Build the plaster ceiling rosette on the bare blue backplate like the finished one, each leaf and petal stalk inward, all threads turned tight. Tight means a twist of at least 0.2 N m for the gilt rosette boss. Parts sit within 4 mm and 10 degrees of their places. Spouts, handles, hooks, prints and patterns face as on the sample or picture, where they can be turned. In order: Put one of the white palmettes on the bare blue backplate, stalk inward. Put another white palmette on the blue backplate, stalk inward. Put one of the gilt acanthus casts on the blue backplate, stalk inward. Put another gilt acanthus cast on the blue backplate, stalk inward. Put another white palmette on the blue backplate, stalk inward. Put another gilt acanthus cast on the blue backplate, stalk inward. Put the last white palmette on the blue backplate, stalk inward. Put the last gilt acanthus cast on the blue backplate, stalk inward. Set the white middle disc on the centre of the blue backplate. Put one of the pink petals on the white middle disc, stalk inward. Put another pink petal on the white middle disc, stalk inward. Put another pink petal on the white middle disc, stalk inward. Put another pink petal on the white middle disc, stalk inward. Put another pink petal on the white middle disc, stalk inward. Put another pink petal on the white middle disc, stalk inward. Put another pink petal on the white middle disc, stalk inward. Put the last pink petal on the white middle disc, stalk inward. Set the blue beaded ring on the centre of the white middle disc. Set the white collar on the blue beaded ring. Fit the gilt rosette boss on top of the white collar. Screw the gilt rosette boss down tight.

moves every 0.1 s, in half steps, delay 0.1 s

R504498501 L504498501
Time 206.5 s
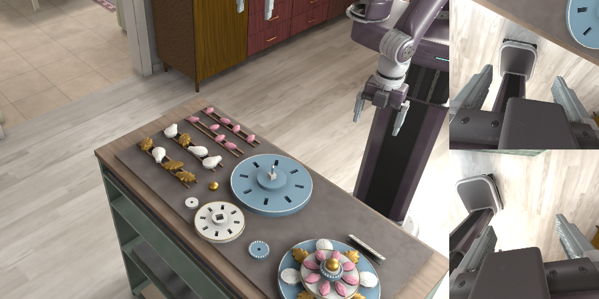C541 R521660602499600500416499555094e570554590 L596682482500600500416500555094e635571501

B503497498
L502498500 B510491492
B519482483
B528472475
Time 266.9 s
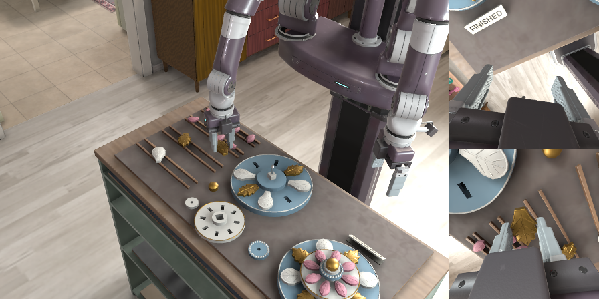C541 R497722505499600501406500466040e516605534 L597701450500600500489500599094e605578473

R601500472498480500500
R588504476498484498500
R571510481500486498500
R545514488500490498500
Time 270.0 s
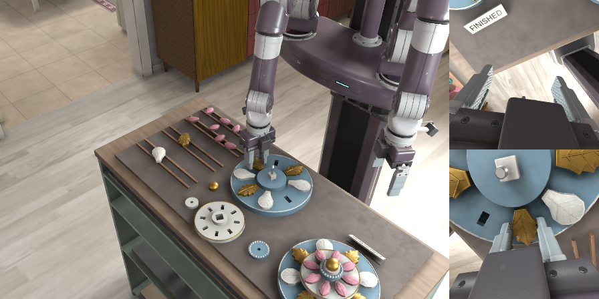C541 R520732498500600500413500450040e530611524 L597701451499600500489500599094e605578473

R499508504
R499500504
R499498504
hold
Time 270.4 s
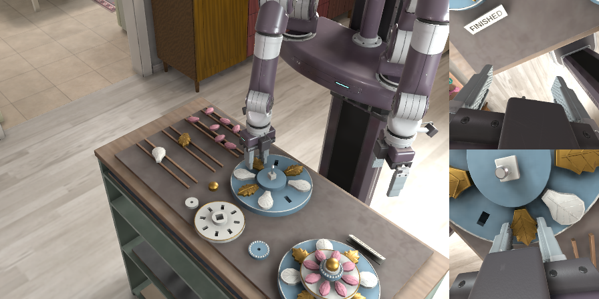C541 R520732498500600500413500450040e530611524 L597701450500600500489500599094e605579473

hold
R499500504
R499504504
R499502504
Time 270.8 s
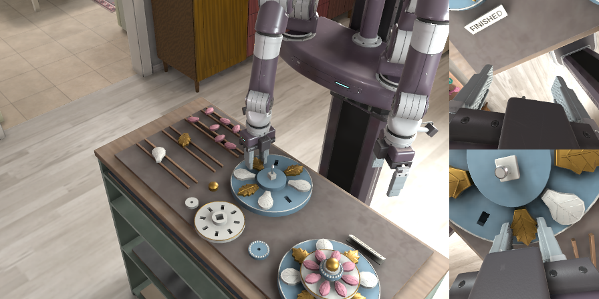C541 R520732498500600500413500450040e530611524 L597701450500600500489500599094e605578473

R499500504500500500510
R499500504500502500509
hold
R502498502500500500500
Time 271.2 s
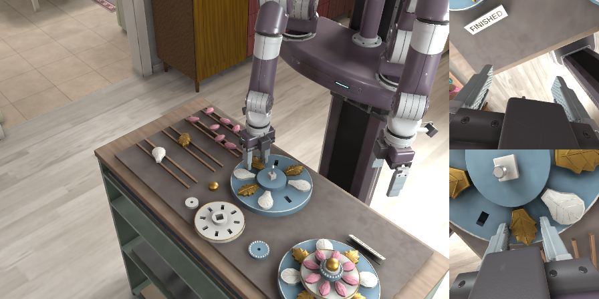C541 R520733498500600500413500451049e530611524 L597701450500600500489500599094e605578473

R502494502
R502482502
R495466503
R470458507500506500500
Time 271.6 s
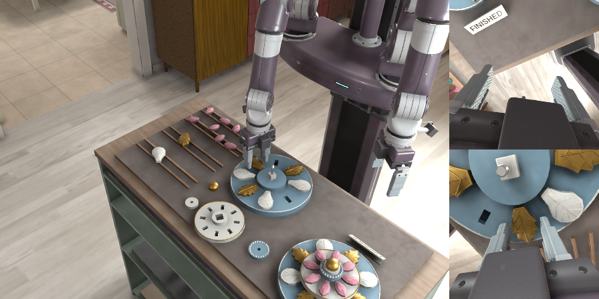C541 R520730498500600500413500451049e530610524 L597701450500600500489500599094e605578473

R443460514500512500508
R415472519500516500500
R398484522500516500500
R390492522500518500500
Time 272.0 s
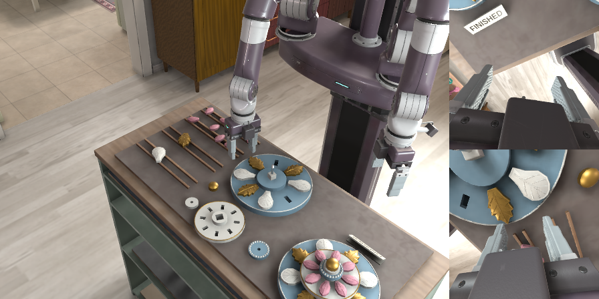C541 R506723500500600500409500459057e524605529 L597701450500600500489500599094e605578473

R390496524502518500500
R390498524502518502500
R390498524500518502500
R390498524500518502500
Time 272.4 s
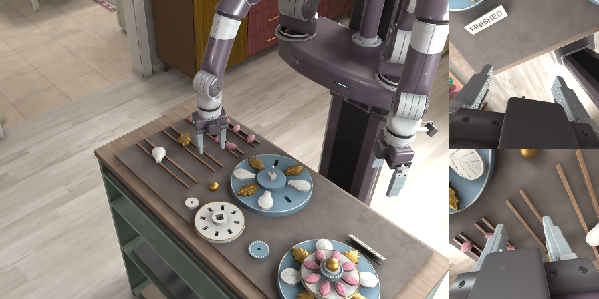C541 R483722505501600500404501471057e511608534 L597701450500600500489500599094e605578473

R390498524500518502500
R388500524500518502500
R390502522500518502500
R405506519502516502500
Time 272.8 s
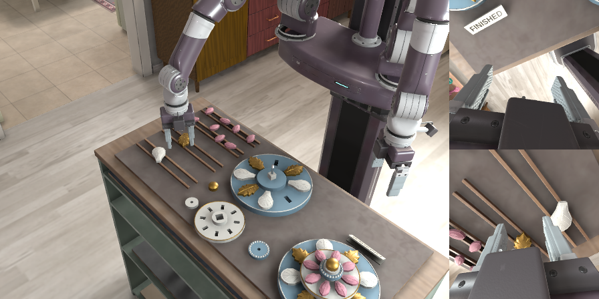C541 R459722510501600500401501484057e499615540 L597701450500600500489500599094e605578473

R421510518502512502500
R447514512500510502500
R470516507
R487510504500504502500
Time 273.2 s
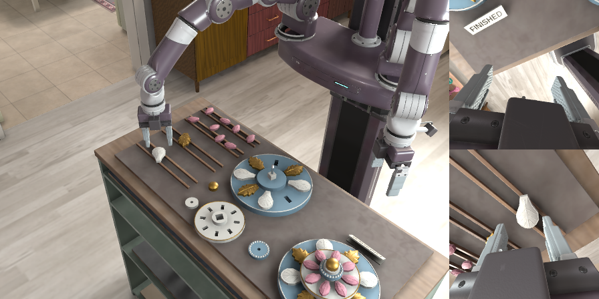C541 R445724513501600500400501492057e491624543 L597701450500600500489500599094e605578473

hold
R502500500500500502500
hold
hold
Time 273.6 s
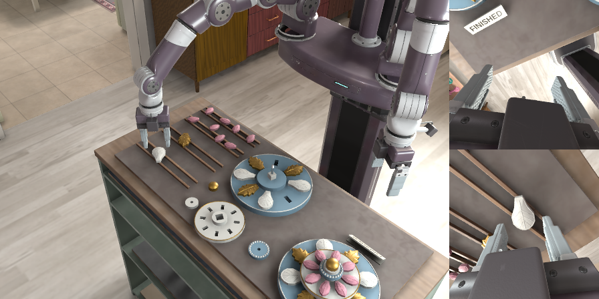C541 R444726513500600500400500493057e490627543 L597701450500600500489500599094e605578473

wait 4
R502498500
hold
hold
hold
R504512503
R504526503
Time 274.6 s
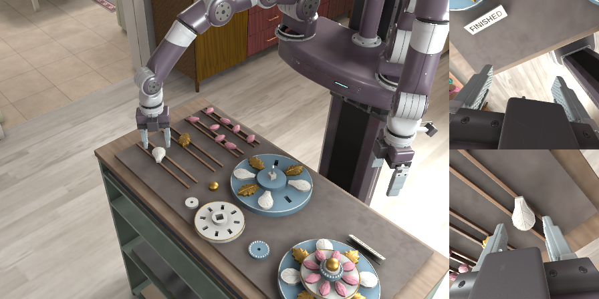C541 R444726513500600500400500493057e490627543 L597701450500600500489500599094e605578473

R504534501
R502532500
R502526500
R502516502
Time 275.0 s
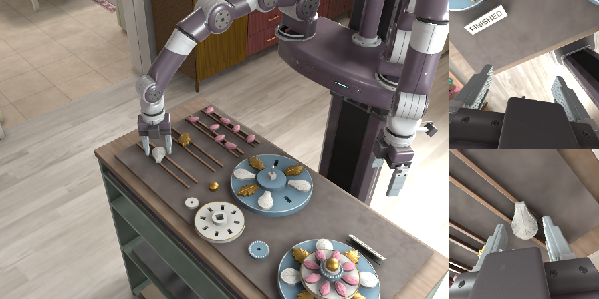C541 R444733513500600500400500493057e490632543 L597701450500600500489500599094e605578473

hold
hold
R502498502500500500496
hold
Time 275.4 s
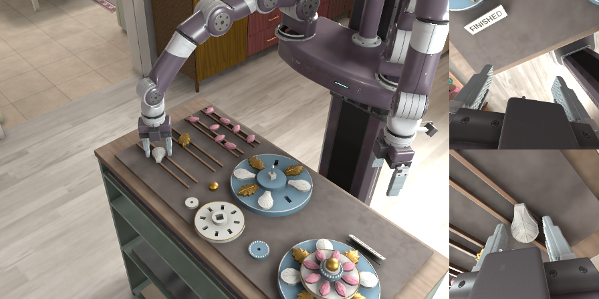C541 R444734513500600500400500493055e490634543 L597701450500600500489500599094e605578473

R502498500500500500496
hold
R502498502500500500496
hold
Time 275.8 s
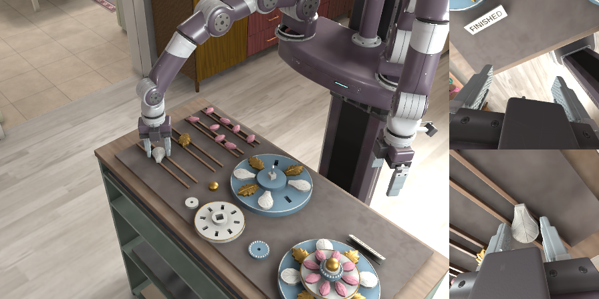C541 R444734513500600500400500493045e490634542 L597701450500600500489500599094e605578473

R502498502500500500496
hold
R502498500500500500496
hold
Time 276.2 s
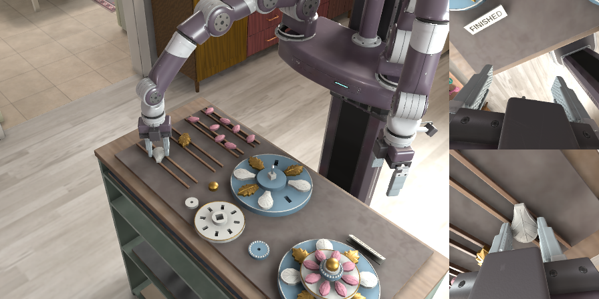C541 R444734513500600500400500493041e490634543 L597701450500600500489500599094e605578473

R500496502500498500496
R500482502500498500505
R504466501500500500500
R525454499500504500500
